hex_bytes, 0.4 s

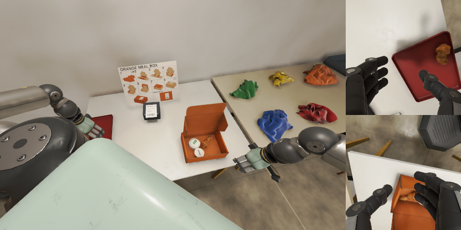R 336 618 197, -10 98 18, -87 0 -50, 40, tips 0 -30 145, 23 28 147, 0 28 147, -23 28 147. L -443 646 348, 1 100 1, -96 1 29, 57, tips 0 38 145, 23 -36 147, 0 -36 147, -23 -36 146. Base. Head 32 53. Camera 783, 0 80 60, 100 0 0

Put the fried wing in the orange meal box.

800800800800800800AEE800800800800800800800800800800800800871CF48357EC80072E8B9800800800800800800800800800800800800800800800800800
